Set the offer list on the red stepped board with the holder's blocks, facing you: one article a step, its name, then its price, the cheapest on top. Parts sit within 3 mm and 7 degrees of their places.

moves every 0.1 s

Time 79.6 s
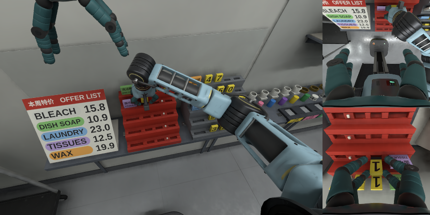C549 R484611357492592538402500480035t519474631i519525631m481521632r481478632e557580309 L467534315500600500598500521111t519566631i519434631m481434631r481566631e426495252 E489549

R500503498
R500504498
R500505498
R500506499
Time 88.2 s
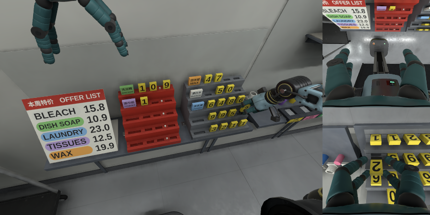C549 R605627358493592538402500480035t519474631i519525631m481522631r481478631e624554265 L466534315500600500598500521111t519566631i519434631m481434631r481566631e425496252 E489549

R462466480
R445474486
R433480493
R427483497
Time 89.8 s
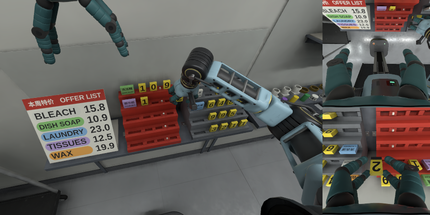C549 R519604353493592538402500480035t519474631i519525631m481522631r481479631e588581302 L467534315500600500598500521111t519566631i519434631m481434631r481566631e425495252 E489549

R430492504
R439500511501500501500
R457512516
R474521518
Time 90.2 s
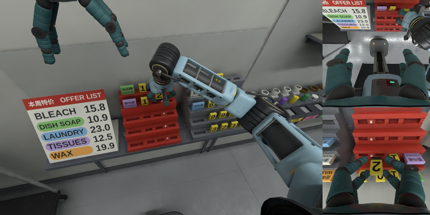C549 R499604356493592538402501480035t519474631i519525631m481522631r481479631e569580308 L467535315500600500598500521111t519566631i519434631m481434631r481566631e426495252 E489549

R488523513
R496519508
R500512503
hold
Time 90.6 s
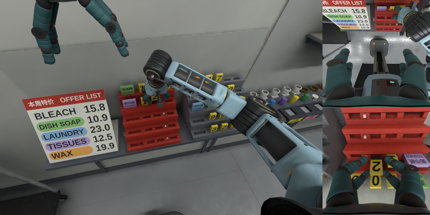C549 R495610359492592538402500480035t519474631i519525631m481522631r481479631e566581308 L467534315500600500598500521111t519566631i519434631m481434631r481566631e425495252 E489549

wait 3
R500500499
hold
R501500499
R501501499
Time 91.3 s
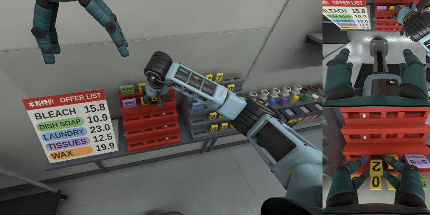C549 R495611359492592538402500480035t519474631i519525631m481522631r481479631e567582308 L467535315500600500598500521111t519566631i519434631m481434631r481566631e425495252 E489549

hold
hold
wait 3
R501500499
R501502500
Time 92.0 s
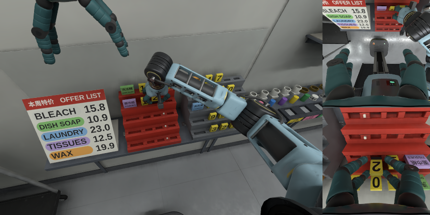C549 R496611359492592538402500480035t519474631i519525631m481522631r481479631e567582308 L467535315500600500598500521111t519566631i519434631m481434631r481566631e425495252 E489549

R501504499
R501506499
R500507499
R500507499
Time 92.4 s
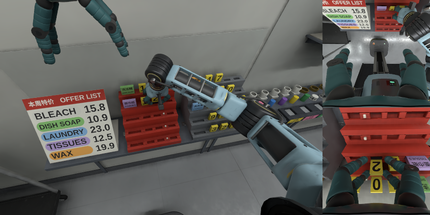C549 R496613360492592538402500480035t519474631i519525631m481522631r481479631e567582307 L467534315500600500598500521111t519566631i519434631m481434631r481566631e425495252 E489549

R500507499
R501507499
R501506499
hold
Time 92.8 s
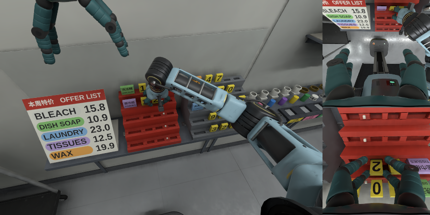C549 R496615360492592538402500480035t519474631i519525631m481522631r481479631e568583307 L467534315500600500598500521111t519566631i519434631m481434631r481566631e425495252 E489549

hold
hold
hold
Rm500508500r500492500
Rm500510500r500490500
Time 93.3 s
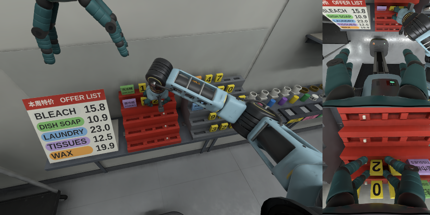C549 R496616360492592538402500480035t519474631i519525631m481523631r481478631e568583307 L467534315500600500598500521111t519566631i519434631m481434631r481566631e425495252 E489549

hold
Rm500505500r500495500
Rm500499500r500501500
Rm500496500r500504500
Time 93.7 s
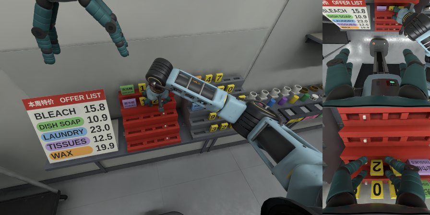C549 R496616360492592538402500480035t519474631i519525631m481529631r481471631e568583307 L467534315500600500598500521111t519566631i519434631m481434631r481566631e425495252 E489549

Rm500494500
Rm500496500
Rm500499500
Rm500502500
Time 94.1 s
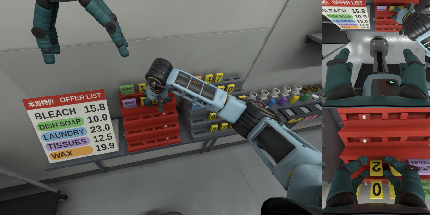C549 R496616360492592538402500480035t519474631i519525631m481524631r481474631e568583307 L467534315500600500598500521111t519566631i519434631m481434631r481566631e425495252 E489549

hold
hold
hold
hold
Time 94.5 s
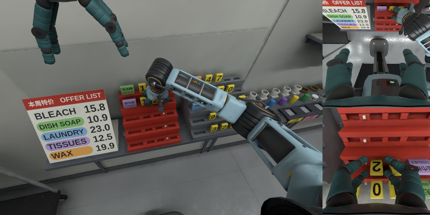C549 R496616360492592538402500480035t519474631i519525631m481526631r481474631e568583307 L467534315500600500598500521111t519566631i519434631m481434631r481566631e425495252 E489549

hold
R500493498
R502486497
R507476493
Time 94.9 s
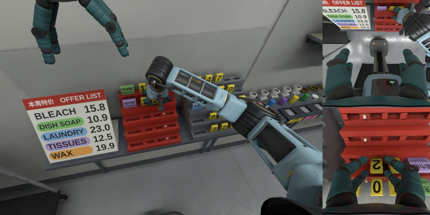C549 R496614359492592538402500480035t519474631i519525631m481526631r481474631e568583307 L467535315500600500598500521111t519566631i519434631m481434631r481566631e425495252 E489549

R517471491
R533475494r500499500
R549483501
R561492508e548493488
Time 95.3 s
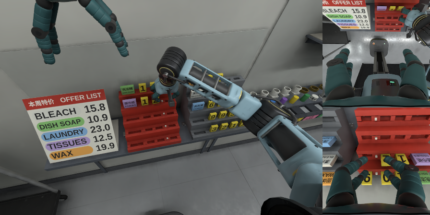C549 R507606358492592539402500480035t519474631i519525631m481526631r481473631e575581307 L467535315500600500598500521111t519566631i519434631m481434631r481566631e426495252 E489549

R568496512
R570498513
R570499513
R569499513
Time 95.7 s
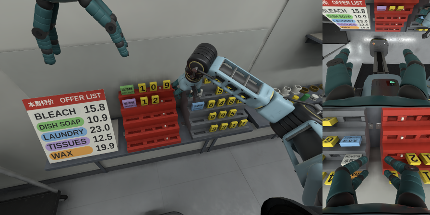C549 R529606363491592538402499480035t519474631i519525631m481526631r481473631e591579301 L467535315500600500598500521111t519566631i519434631m481434631r481566631e425495252 E489549

R569498513
R570498514
R570498513
R568498513
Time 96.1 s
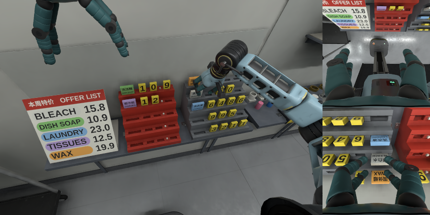C549 R551606368491592538402499480035t519474631i519525631m481526631r481473631e604575293 L467535315500600500598500521111t519566631i519434631m481434631r481566631e425495252 E489549

R565499513
R560500513
R553503513
R539511513
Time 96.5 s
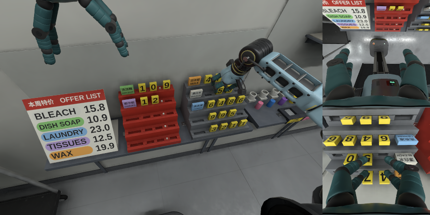C549 R570607373491592538402499480035t519474631i519525631m481526631r481473631e611571287 L467535315500600500598500521111t519566631i519434631m481434631r481566631e425496252 E489549

R525519512
R512523509
R505522505
R501517502
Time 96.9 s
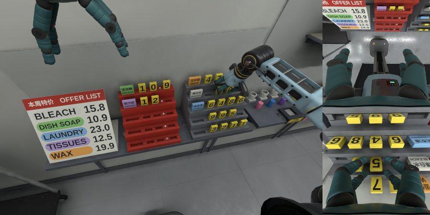C549 R575614376492592538402499480035t519474631i519525631m481526631r481473631e611573286 L467535315500600500598500521111t519566631i519434631m481434631r481566631e425496252 E489549

R500512500
hold
hold
hold
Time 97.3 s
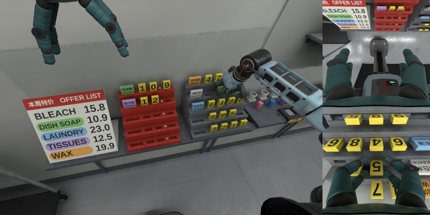C549 R575616376492592538402500480035t519474631i519525631m481526631r481473631e611573286 L467535315500600500598500521111t519566631i519434631m481434631r481566631e425496252 E489549

Rr500500499
hold
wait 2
Rr500500501
R498498498
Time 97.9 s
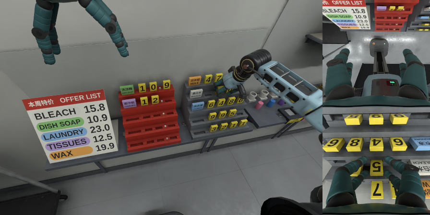C549 R575616376492592538402500480035t519474631i519525631m481526631r481473631e611573286 L467535315500600500598500521111t519566631i519434631m481434631r481566631e425495252 E489549

hold
hold
hold
Rm500493500r500507500
hold
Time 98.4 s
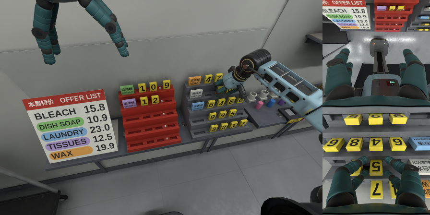C549 R575616376492592538402500480035t519474631i519525631m481526631r481474632e611573286 L467535315500600500598500521111t519566631i519434631m481434631r481566631e425495252 E489549

hold
Rm500496499r500505499
Rm500493499r500508498
Rm500491498r500511497
Rm500489497r500513496
Rm500487496r500514496
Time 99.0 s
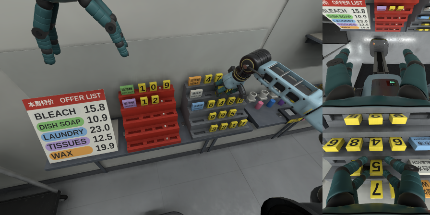C549 R575616376492592538402500480035t519474631i519525631m481522632r481478632e611573286 L467535315500600500598500521111t519566631i519434631m481434631r481566631e425495252 E489549

Rm500485496r500514496
hold
hold
R499494499
R500488498
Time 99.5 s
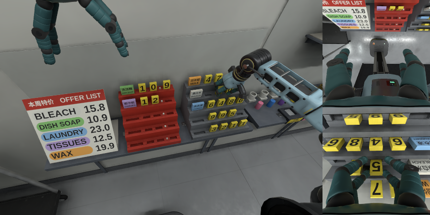C549 R575615376492592538402500480035t519474631i519525631m481521632r481478632e611573286 L467535315500600500598500521111t519566631i519434631m481434631r481566631e425495252 E489549

R500476497
R500466493
R496460483
R489462474
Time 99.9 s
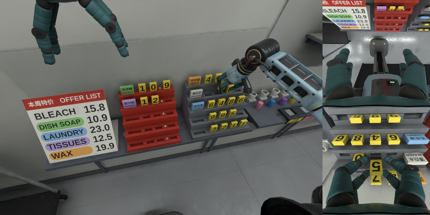C549 R574605373492592539402500480035t519474631i519525631m481521632r481478632e612571285 L467535315500600500598500521111t519566631i519434631m481434631r481566631e425495252 E489549

R473471471
R455483474
R441492479
R434497483
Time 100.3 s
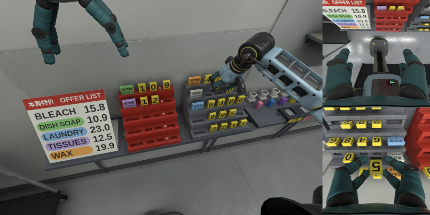C549 R561600366492592539402500480035t519474631i519525631m481521632r481478632e612570286 L467535315500600500598500521111t519566631i519434631m481434631r481566631e425496253 E489549

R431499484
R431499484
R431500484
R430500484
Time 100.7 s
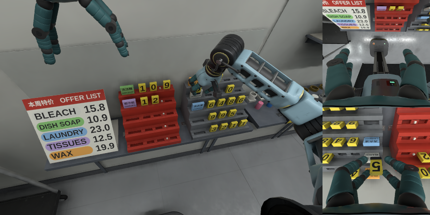C549 R542600362492592538402500480035t519474631i519525631m481521632r481478632e602575295 L467535315500600500598500521111t519566631i519434631m481434631r481566631e425495252 E489549

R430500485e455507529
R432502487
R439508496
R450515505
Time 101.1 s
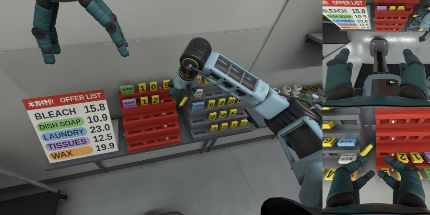C549 R518601358493592538402500480035t519474631i519525631m481509629r481490628e588577303 L467535315500600500598500521111t519566631i519434631m481434631r481566631e425495252 E489549

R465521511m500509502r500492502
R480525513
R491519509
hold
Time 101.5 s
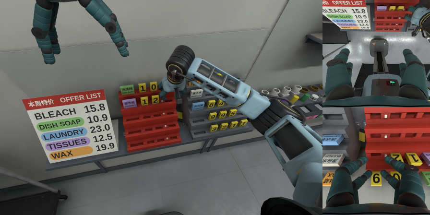C549 R511608362492592538402500480035t519474631i519525631m481518631r481482631e580579306 L467535315500600500598500521111t519566631i519434631m481434631r481566631e425495252 E489549

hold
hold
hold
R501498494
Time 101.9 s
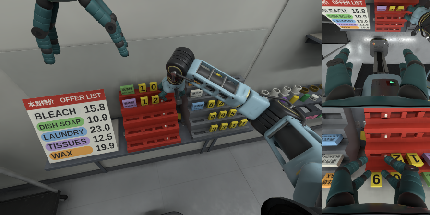C549 R511609362492592538402500480035t519474631i519525631m481519631r481481631e580580306 L467535315500600500598500521111t519566631i519434631m481434631r481566631e425495252 E489549

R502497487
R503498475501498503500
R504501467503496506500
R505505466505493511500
